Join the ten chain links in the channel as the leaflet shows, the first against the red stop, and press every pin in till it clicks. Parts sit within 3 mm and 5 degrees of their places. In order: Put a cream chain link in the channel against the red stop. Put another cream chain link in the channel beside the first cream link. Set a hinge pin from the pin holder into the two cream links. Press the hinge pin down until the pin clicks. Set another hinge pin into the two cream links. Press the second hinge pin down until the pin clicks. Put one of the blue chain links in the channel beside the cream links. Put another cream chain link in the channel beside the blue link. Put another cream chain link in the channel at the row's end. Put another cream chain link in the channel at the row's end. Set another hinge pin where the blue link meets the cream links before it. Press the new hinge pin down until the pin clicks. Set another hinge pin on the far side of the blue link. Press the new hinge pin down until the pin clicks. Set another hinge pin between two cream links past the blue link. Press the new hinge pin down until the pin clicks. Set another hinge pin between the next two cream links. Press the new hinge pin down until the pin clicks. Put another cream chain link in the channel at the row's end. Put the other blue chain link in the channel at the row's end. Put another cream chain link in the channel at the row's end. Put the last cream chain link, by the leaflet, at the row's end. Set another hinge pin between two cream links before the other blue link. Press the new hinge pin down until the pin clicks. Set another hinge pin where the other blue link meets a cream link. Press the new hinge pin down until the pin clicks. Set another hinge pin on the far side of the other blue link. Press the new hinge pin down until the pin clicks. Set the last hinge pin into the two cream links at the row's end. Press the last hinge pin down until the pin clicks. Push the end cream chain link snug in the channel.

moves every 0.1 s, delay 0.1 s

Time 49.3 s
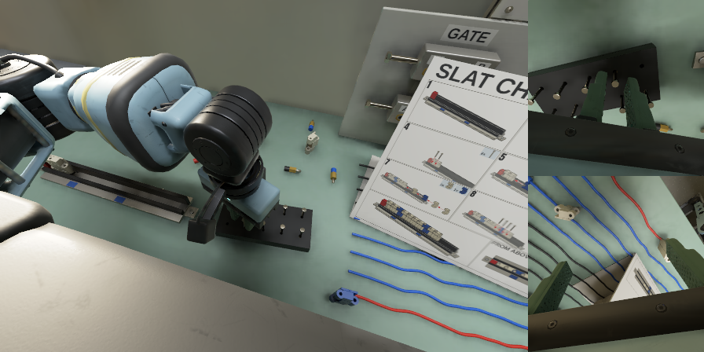C554 R655573240499600500426500432110e637551173 L492597292500600500420500560022e420551317 E517554

L500500500500500500478
hold
L500500500
hold
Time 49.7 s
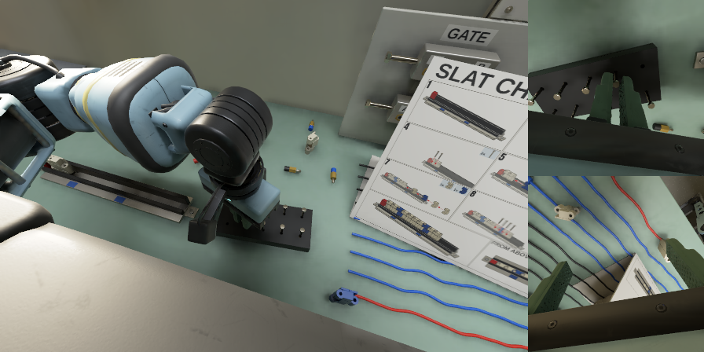C554 R655573240499600500426500432110e637551173 L493597292500600500420500560008e420551317 E517554

L500497500
L500484500
L500469500
L500464499
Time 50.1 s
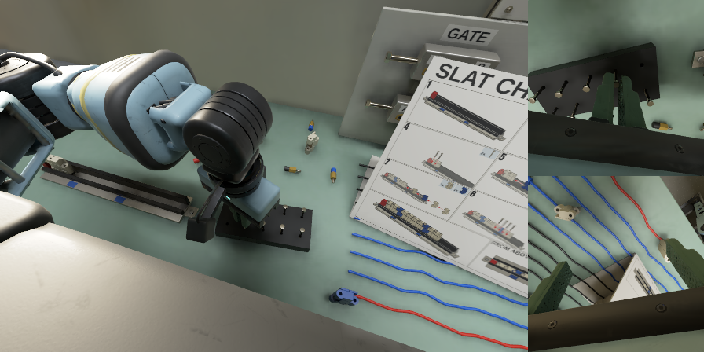C554 R655573240499600500426500432110e637551173 L492594292500600500420500560007e421549318 E517554

L500468499e503474501
L500481500e501478500
hold
hold
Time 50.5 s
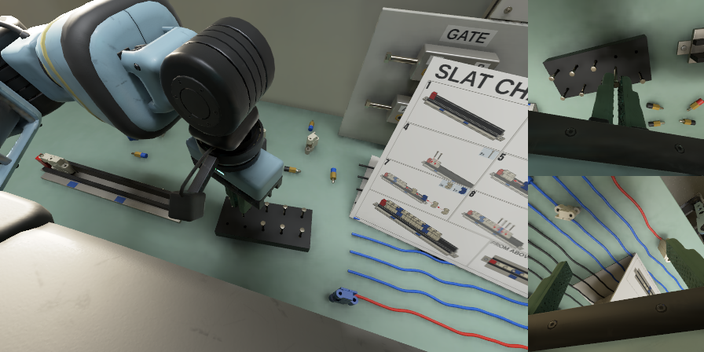C554 R655573241500600500426500432110e637551173 L493582292500600501420500561007e421540318 E517554

hold
L483497508
L465494515
L454494519
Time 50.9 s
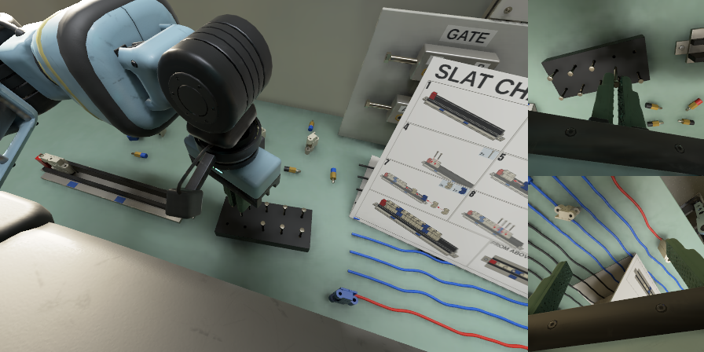C554 R655574240499600500426500432110e636551173 L490582293500600500420500560007e418539318 E517554

L452495520
L451495519499500500500
L451496519
L450497518
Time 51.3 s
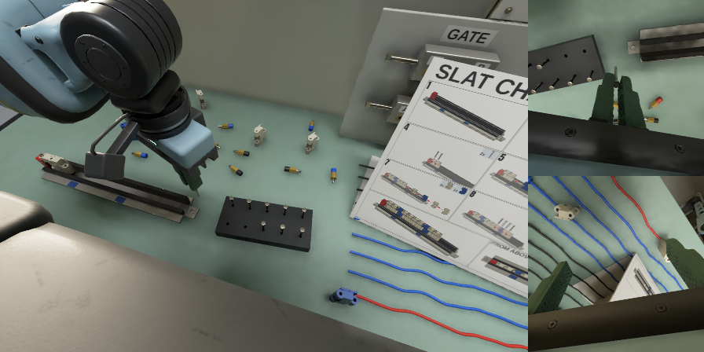C554 R655573240499600500426500432110e637551173 L469579301501600500420501560007e394540308 E517554

L449498517
L449499517
L450499517
L449499516
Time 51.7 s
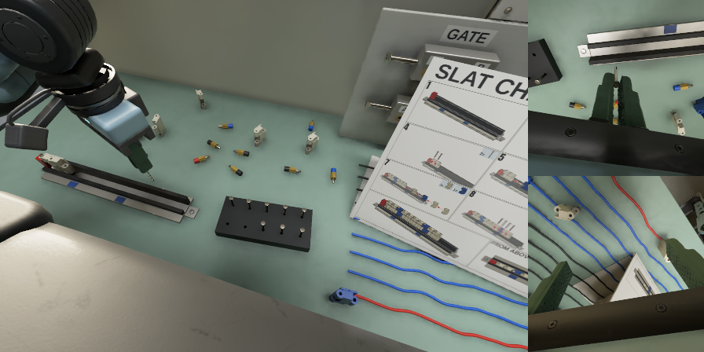C554 R655573241499600500426500432110e637551173 L447578309500600500420500560007e375541291 E517554

L449500515500500500500
L449501515
L450501515
L450502515
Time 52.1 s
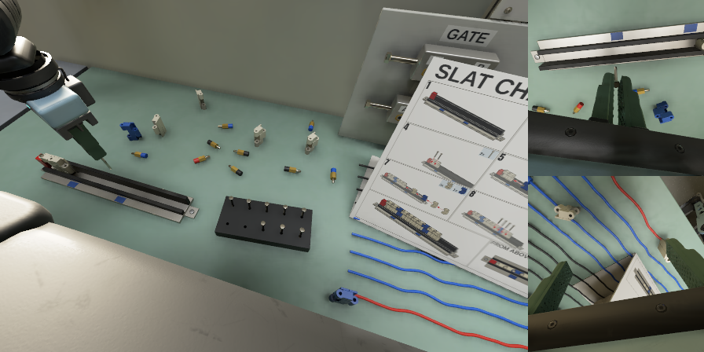C554 R655573241499600500426500432110e637551173 L425578316501600500420501560007e363540274 E517554

L449503515
L449504515
L450505515e493499481
L456506513e495501487
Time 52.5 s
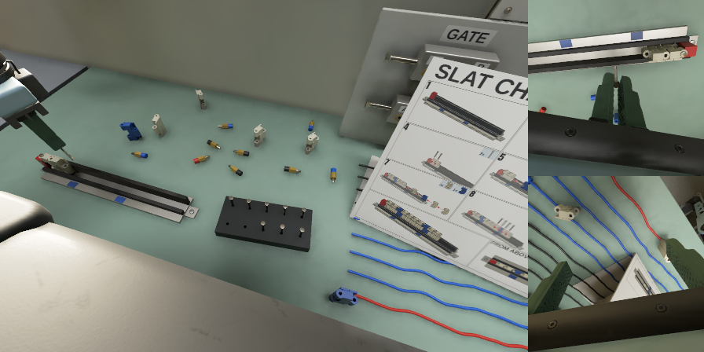C554 R655573241499600500426500432110e637551173 L403579323500600499420501560007e358538262 E517554

L465505511e498500492
L480503507e498500495
L493501502500500500500e500500499
L500499500e500500500
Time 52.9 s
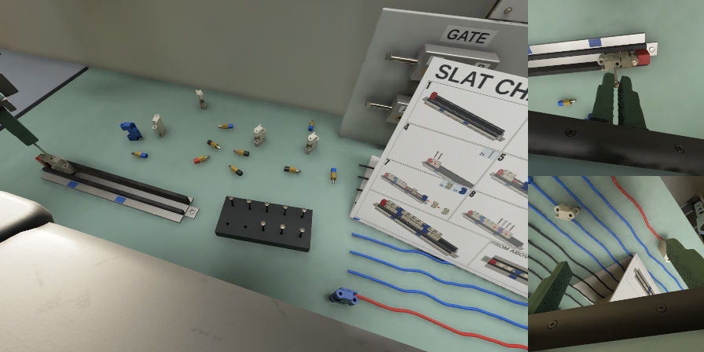C554 R655573241499600500426500432110e637551173 L388582327500600499420500561007e357538258 E517554

Le500500500
hold
hold
L500505500
